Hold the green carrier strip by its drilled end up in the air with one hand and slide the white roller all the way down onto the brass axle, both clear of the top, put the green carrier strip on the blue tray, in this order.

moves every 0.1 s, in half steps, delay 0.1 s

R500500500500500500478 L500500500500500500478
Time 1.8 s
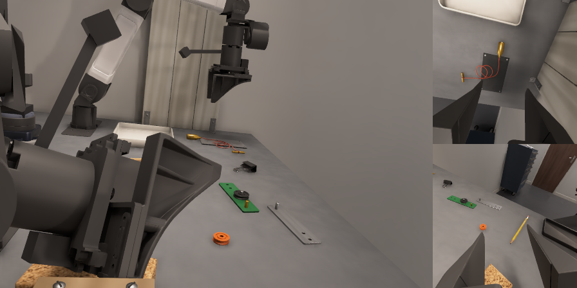C513 R496526329581532550559458431075 L496528491501600499484501599075

R504502512494494496500 L500500496498504498500
R509504534482486489500 L502502488496512494500
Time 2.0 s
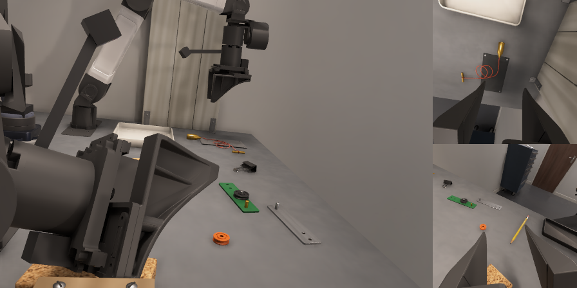C513 R496526329581532550559458431068 L496528491501600499484501599066

R515508563469476479500 L505504476492522488500
R525510585453466466500 L511504464489534482500
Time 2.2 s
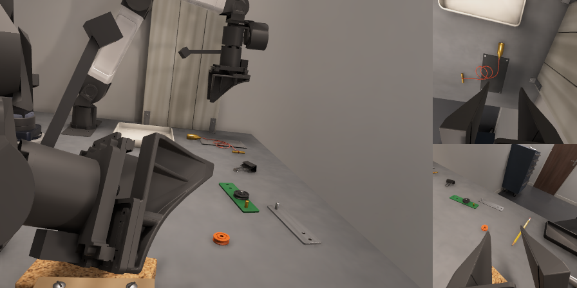C513 R496526332579532553561455435053 L496528490501600499486501599053

R530510593442462458500 L518504455487542475500
R534506591434458449500 L524506449485548471500
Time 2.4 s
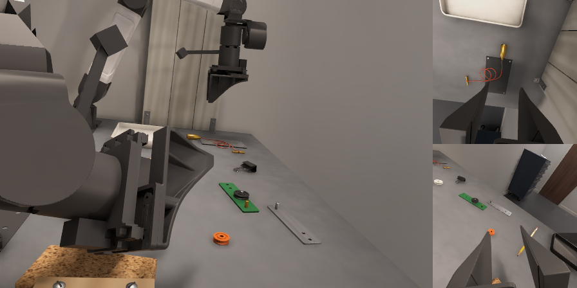C513 R495528341574532559566446447053 L496529488504600497493504600053

R532502587428460443500 L526506449483550469500
R527502583426460439500 L528506451483552469500
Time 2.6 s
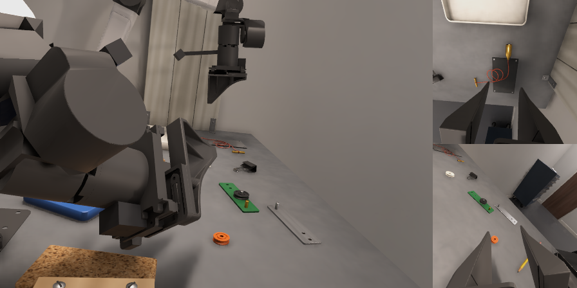C513 R496529348570533564566437460053 L496529485507600494501506600053

R521504585426460439500 L528504453483554469500
R517508583426458441500 L528504453483554467500
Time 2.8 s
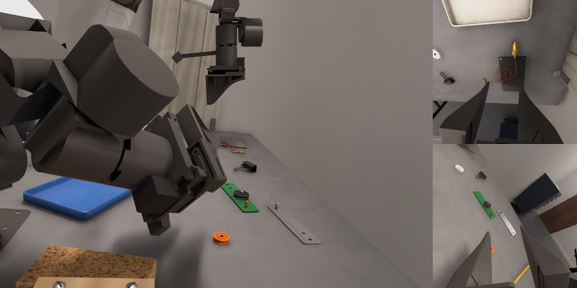C513 R497529357564534569559420484053 L497530481513598488515510598053

R515512585426458441500 L528504453483554467500
R515516585426458441500 L528504455481554467500
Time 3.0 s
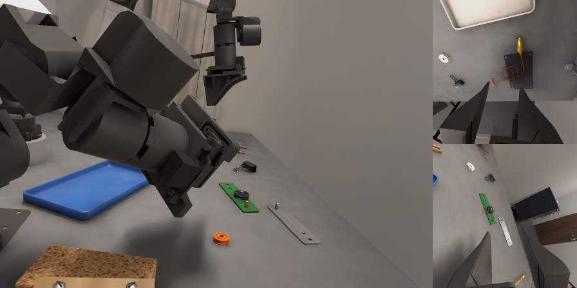C513 R497528365560536571548412505053 L498530477517597483527512595053

R513520585426458443500 L528502455481554467500
R513522583426456441500 L528500455481554467500
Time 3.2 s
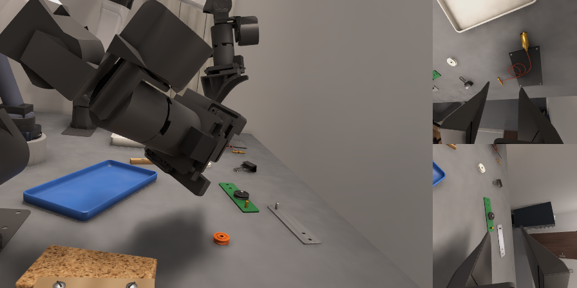C513 R496529373555540573534409524053 L498531474520595477539514591053

R513524581426456441500 L524500453483554467500
R511530579424456443500 L524500451483554467500
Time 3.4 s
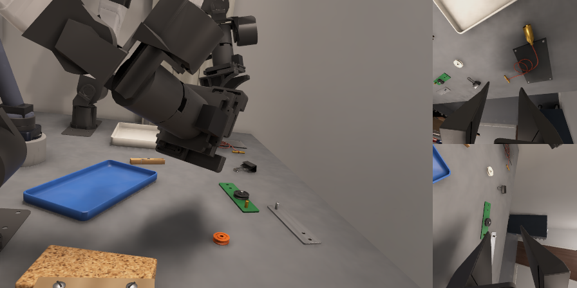C513 R496529380551543574517410541053 L499531472523593471550515585053

R509532576422456445500 L522502449483554467500
R509532576422456445500 L520500449481554467500
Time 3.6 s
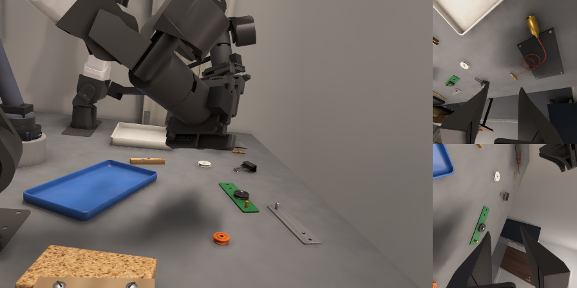C513 R496530388548548574499416555053 L500532469524590465560514579053

R509534574420456445500 L520498449481554467500
R507536574420454445500 L520496449481554467500
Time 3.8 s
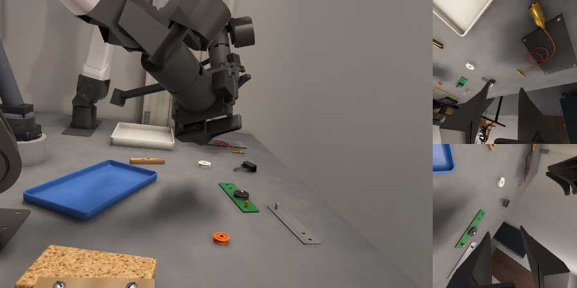C513 R496530396546553571481427566053 L500532465525587458570514571053

R507536572420454445500 L520496451483552467500
R507534568420452445500 L518496457485546469500
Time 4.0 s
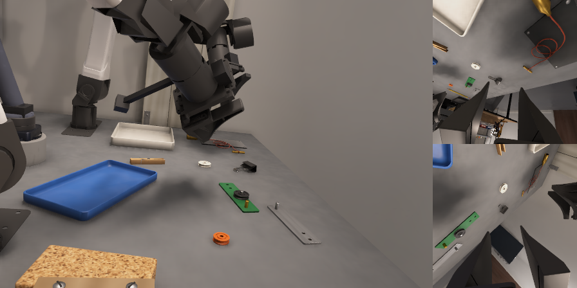C513 R495531404544559568464442573053 L501533462525584452578512561053

R509536570422452447500 L515494465487540473500
R513540575422454449500 L513494471489532480500
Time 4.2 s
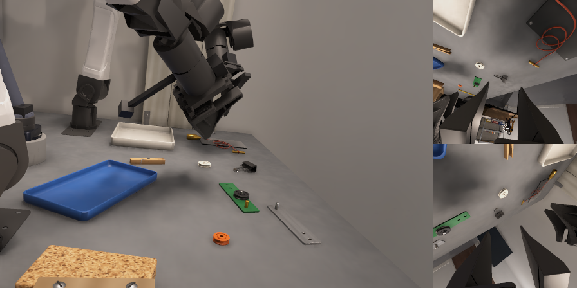C513 R495533412544564564448460576053 L502533459524581447584509553053

R517548573434462457500 L511494478491524484500
R521554567447474468500
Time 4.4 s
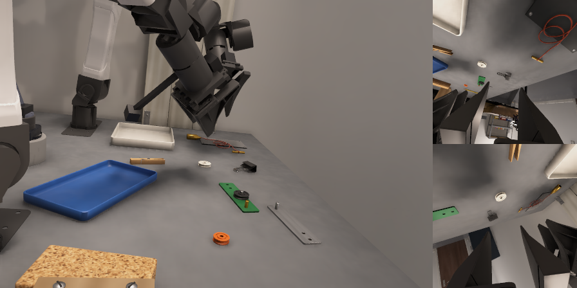C513 R495535420544568559436478573053 L503533458524579444588506547053

R524554549463486480500
R523546535
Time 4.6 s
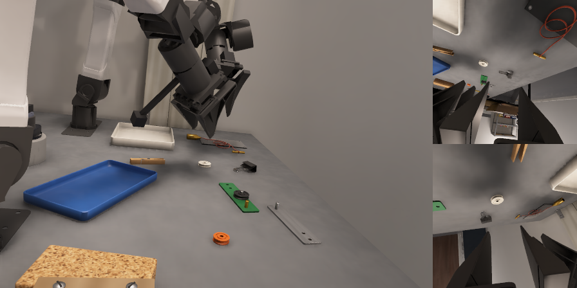C513 R496538425545570555430489571053 L503532457524578442590505544053

R519532521
R512520508
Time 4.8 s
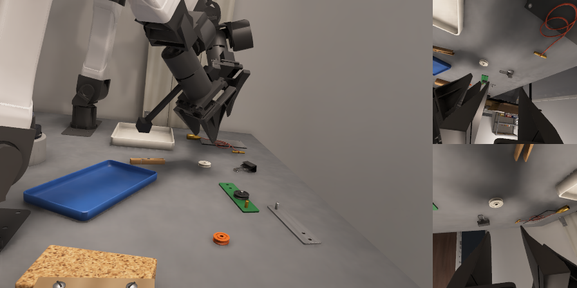C513 R498542429546573551428497570053 L503532456524577441590505543053

hold
hold
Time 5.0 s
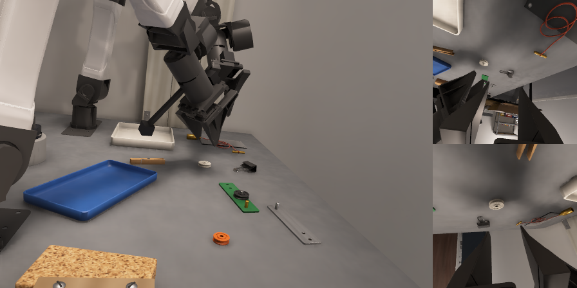C513 R499544430546573550428498570053 L503532456524577441590505543053

hold
R502512494496498500500
R500524490492498502500
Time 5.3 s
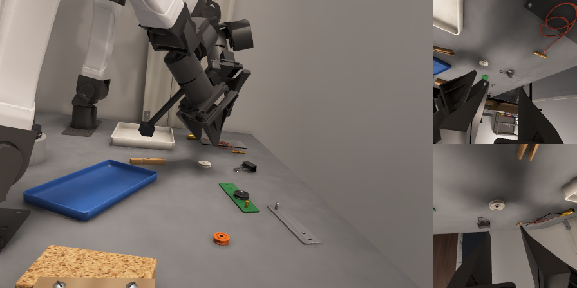C513 R499544430547573549428498570053 L503532456524577441590505543053

R501542486490498504500
R499556484488498506500
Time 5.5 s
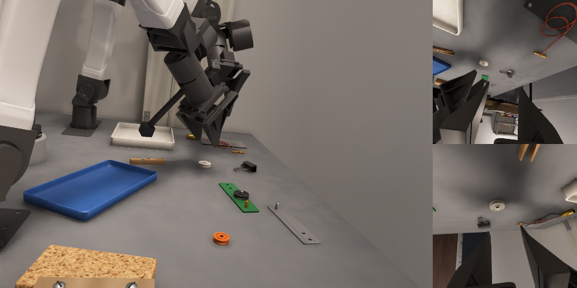C513 R499544430546574549429499570053 L503532456524577441590505542053

R502558490
R506550500496496502500
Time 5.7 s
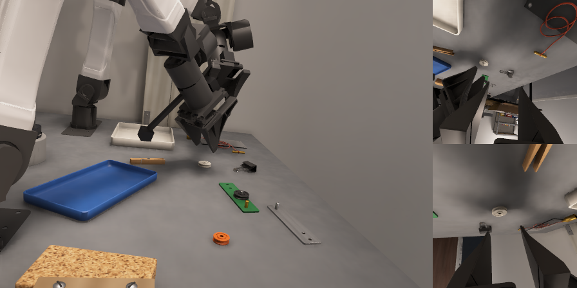C513 R499547429546575547428500570053 L503532456524577441590505542053

R508536510
R507522514
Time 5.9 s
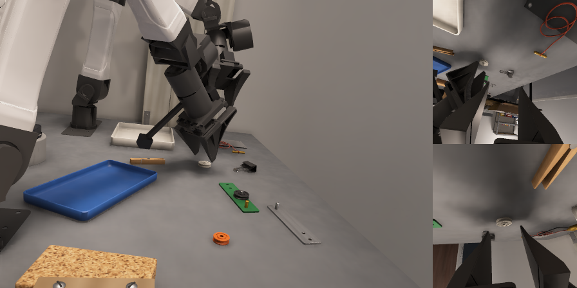C513 R499553427544578544429501570053 L503532456524577441590505542053

R507512514
hold
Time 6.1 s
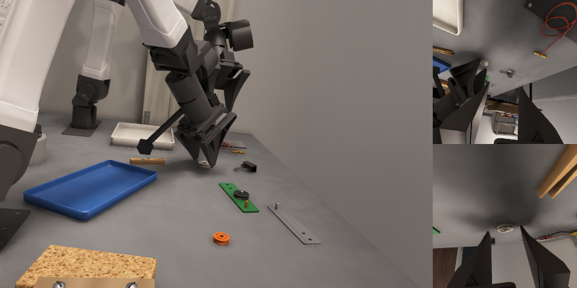C513 R499555427544579544428501570053 L503532456524577441590505542053

hold
hold
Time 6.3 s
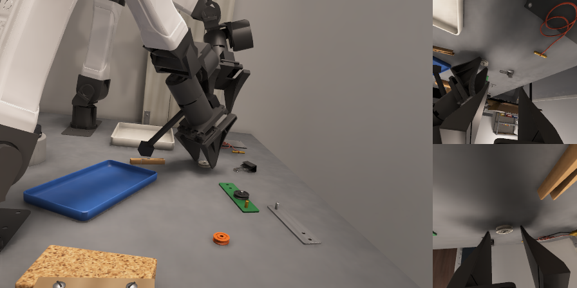C513 R499556428544578544428501569053 L503532456524577441590505542053

R502500504502498498460
R502502504502498500460
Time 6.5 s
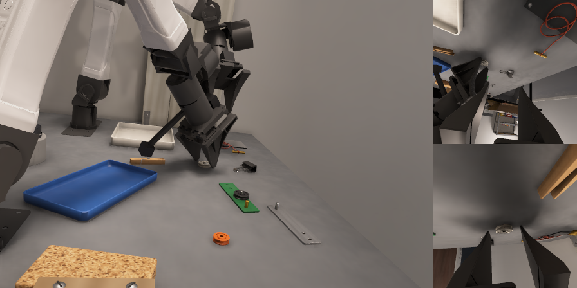C513 R499556428544578545428501569053 L503532456524577441590505542053

R502502504502498500460
R502500504502498500472
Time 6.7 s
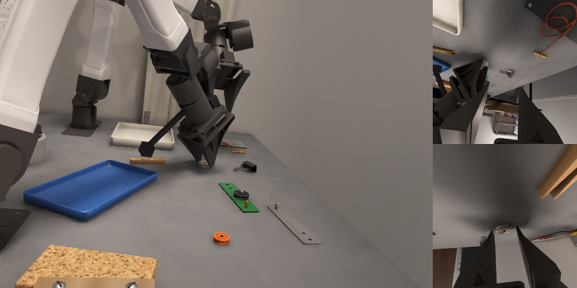C513 R500556428544578545428501569028 L503532456524577441590505542053

R500498504
R500482498
R498462490
